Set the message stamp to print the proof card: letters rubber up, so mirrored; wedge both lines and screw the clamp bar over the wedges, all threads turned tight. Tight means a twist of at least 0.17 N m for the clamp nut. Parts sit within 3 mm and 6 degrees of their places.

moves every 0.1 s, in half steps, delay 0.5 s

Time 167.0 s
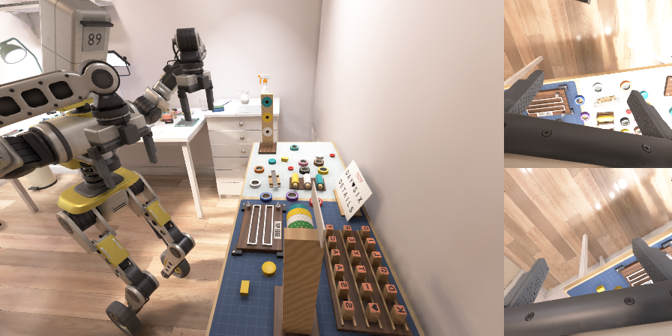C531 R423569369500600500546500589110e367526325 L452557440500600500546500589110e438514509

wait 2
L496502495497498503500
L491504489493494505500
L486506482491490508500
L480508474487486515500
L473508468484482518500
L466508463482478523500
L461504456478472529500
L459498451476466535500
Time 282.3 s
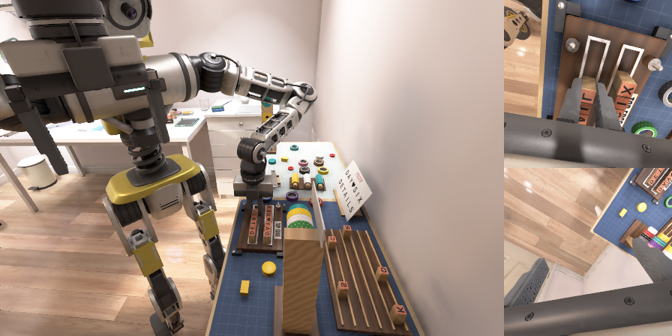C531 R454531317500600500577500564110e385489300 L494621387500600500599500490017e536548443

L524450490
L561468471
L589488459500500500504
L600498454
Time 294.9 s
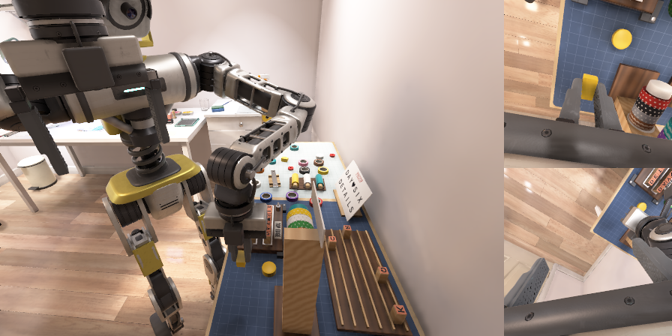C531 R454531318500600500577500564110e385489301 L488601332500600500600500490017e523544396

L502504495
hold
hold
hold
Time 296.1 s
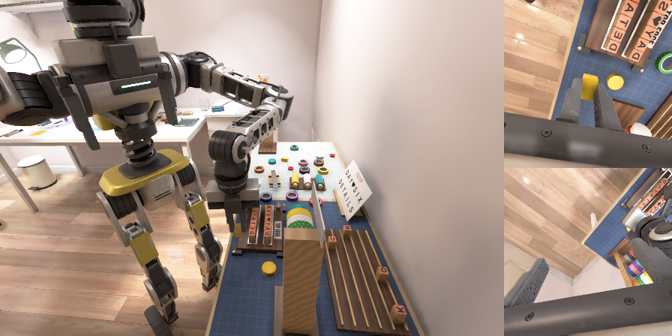C531 R452531335500600500570500572110e386489309 L485602352500600500600500501017e513544418

L519516583500506500500
L521518591501506502500
L521520591501506502500
L522520589502508499500
L522520589502506499500
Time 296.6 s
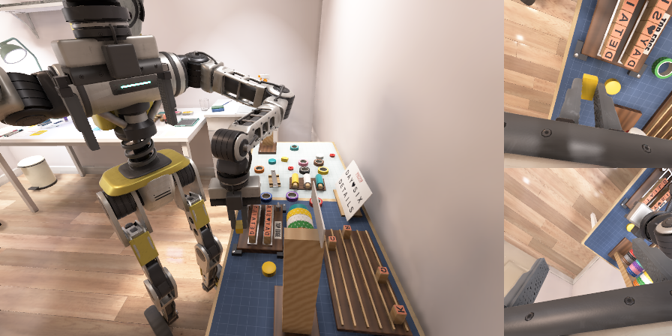C531 R452531335500600500570500572110e386489309 L486603359500600500600500499017e517546427

L522518584500506500500
L519518577500506500500e502484578
L511522550
L506526524
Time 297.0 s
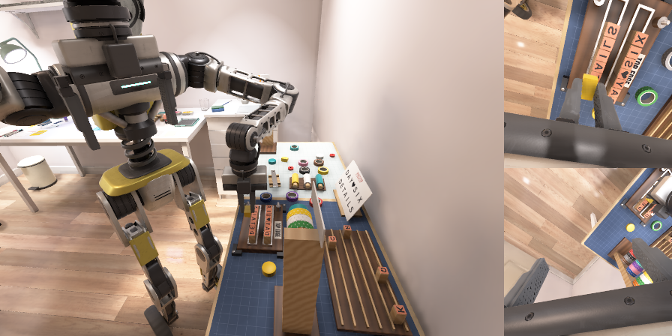C531 R452531335500600500570500572110e386489309 L491607379500600499600500495017e522546446

L501518508
hold
hold
L500512496
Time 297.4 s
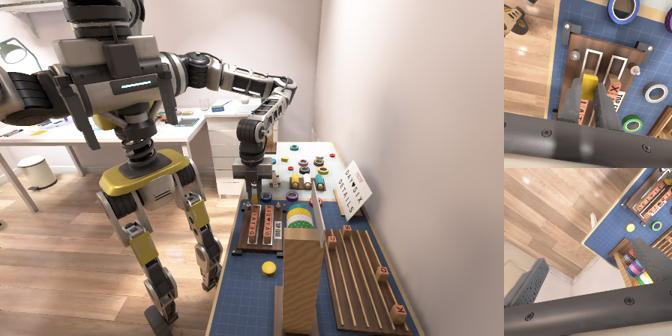C531 R452531335500600500570500572110e386489309 L495611396500600499600500490017e522544463

L500524491
L499528494
L498526496
L500522500
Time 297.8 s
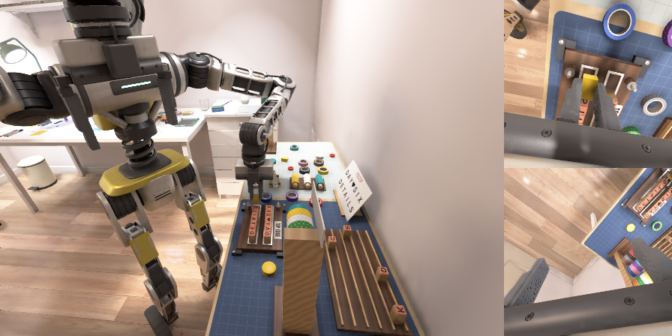C531 R452531335500600500570500572110e386489309 L495614398500600500599500490017e522545464

L500518500
L500516500
L500512500
L500506500
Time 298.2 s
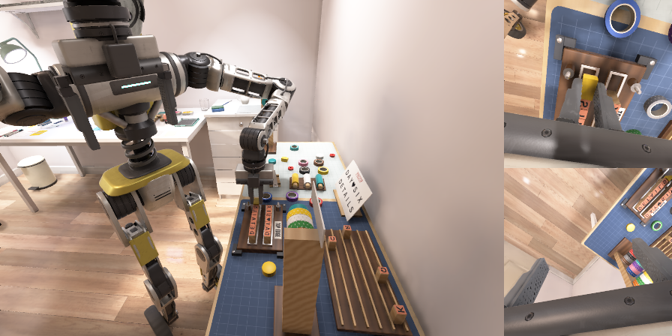C531 R452531335500600500570500572110e386489309 L495619397500600500600500490017e521547462

hold
hold
L500502500500500500510
L500502500500500500503
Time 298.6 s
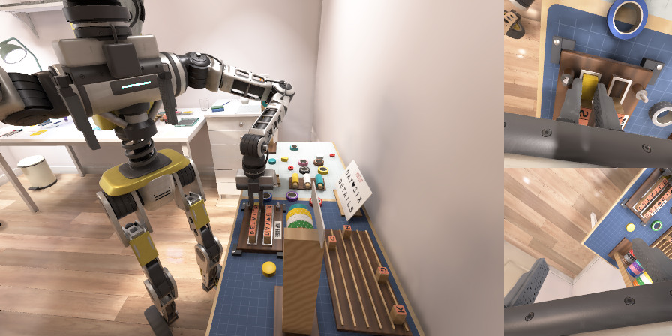C531 R452531335500600500570500572110e386489309 L495623397500600500600500490017e521549462

L500488500
L497464499
L506450515500510500500
L518454545500528500500
L527470571500544500500
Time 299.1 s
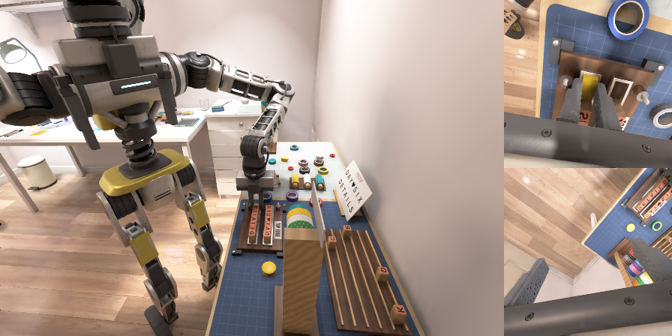C531 R452531335500600500570500572110e386489309 L496623397501600500600499490026e521549462

L532488588500554500503
L536498596501558502500
L536500596503560501500
L536500596502560499500
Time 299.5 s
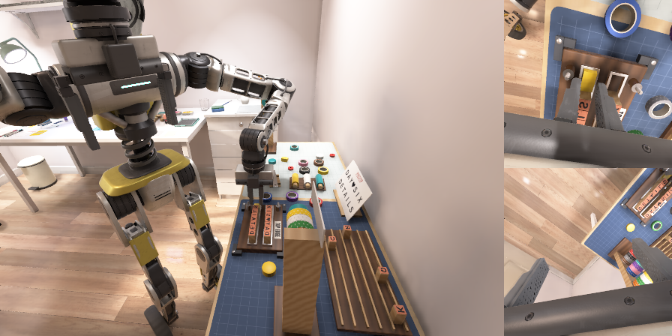C531 R452531334500600500570500572110e386489309 L496616399500600500599500484020e521544468

L536500596500560500500
L534502597500560500503
L534502597500562500500
L536500596500562500500
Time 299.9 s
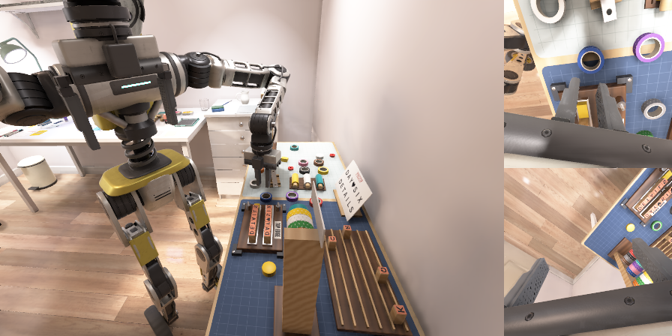C531 R452531335500600500570500572110e386489309 L503613416500600500587500451023e518537484

L536500596502560499500
L537500595502560499500e445466544
L537500595500560500500e449474533
L536500596500560500503
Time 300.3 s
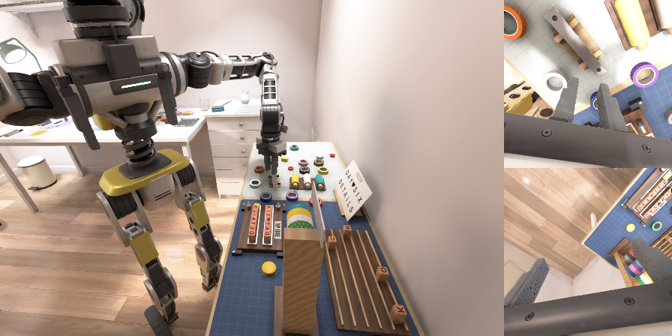C531 R452531335500600500570500572110e386489309 L511613438500600500556500417026e507527503

L534500597500562500500
L533504586500556500500
L528514573502548499500
L519524553502534499500
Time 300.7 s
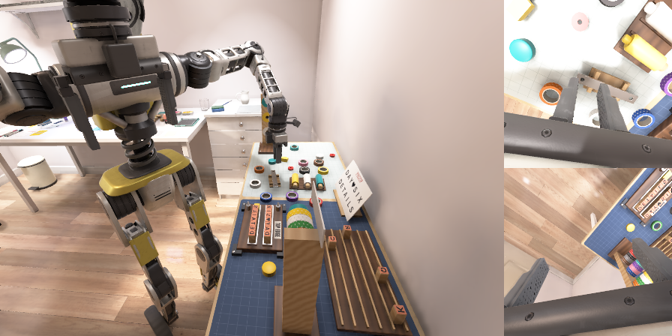C531 R452531335500600500570500572110e386489309 L520613462500600500508500400026e492517516

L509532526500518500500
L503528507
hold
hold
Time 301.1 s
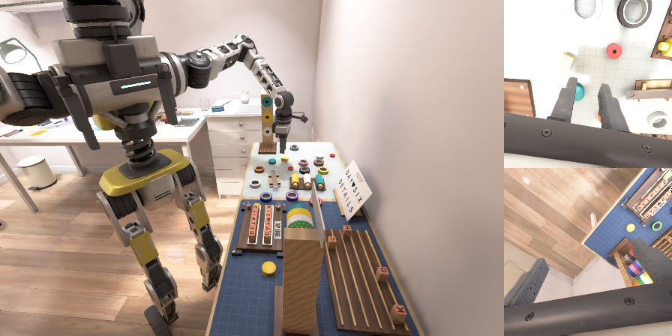C531 R452531335500600500570500572110e386489309 L527614482500600500466500406029e486512519

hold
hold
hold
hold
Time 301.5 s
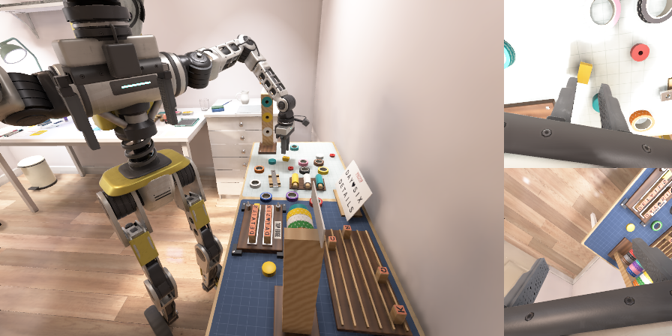C531 R452531335500600500570500572110e386489309 L529619487500600500455500411029e488513518

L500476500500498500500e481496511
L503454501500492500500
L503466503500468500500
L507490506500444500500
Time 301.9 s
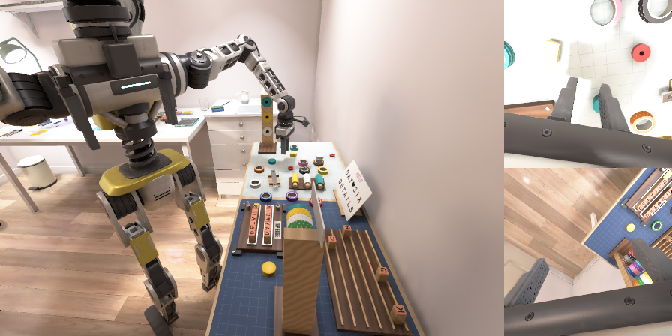C531 R452531335500600500570500572110e386489309 L529619487500600500455500411029e488513518

L510500507500434500500
L510500507500434500500
L508500508500434500500
L508500508500434500500e500504500
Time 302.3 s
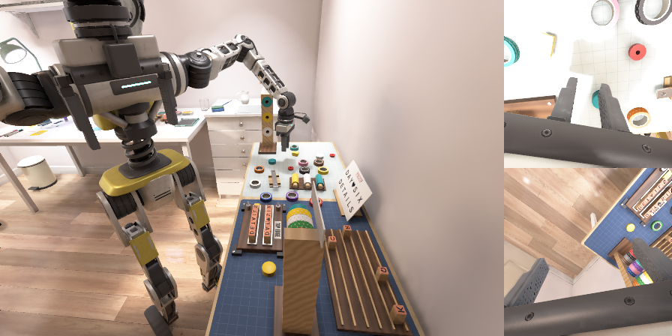C531 R452531335500600500570500572110e386489309 L529613487500600500461500408029e484512519

L508500508500434500500e497508503
L510500509500432500500
L510500509500432500500
L508500508500434500500
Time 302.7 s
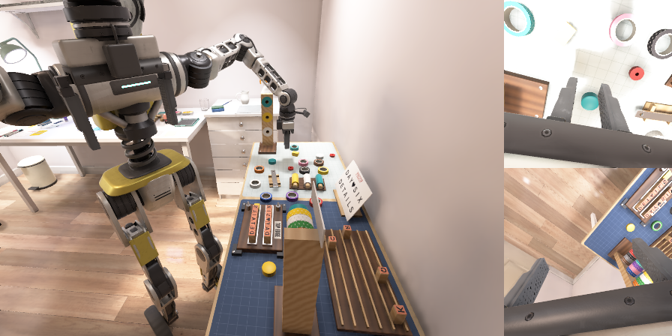C531 R452531335500600500570500572110e386489309 L531613489500600500509500400029e485512519

L508500508500434500500
L508500508500434500500
L508500508500434500500
L508500508500434500500
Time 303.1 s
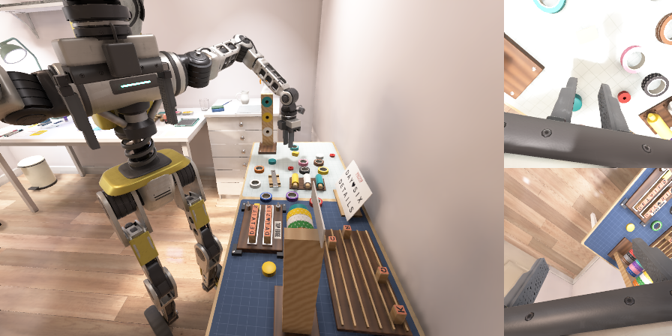C531 R452531335500600500570500572110e386488309 L533613490500600500552500414029e485513519

L510500507500432500500
L510500507500432500500e502504499
L510500507500434500500e502506499
L508500508500434500500e502504499
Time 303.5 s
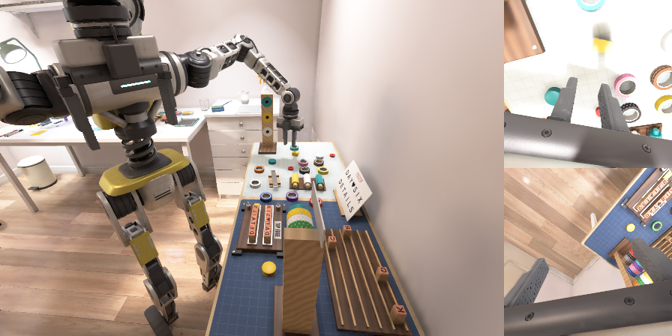C531 R452531335500600500570500572110e386488309 L535613492500600500587500451029e485513519

L508500508500434500500e502500499
L508500508500434500500e504502498
L510500507500432500500e505502498
L510502507500434500500e504502498
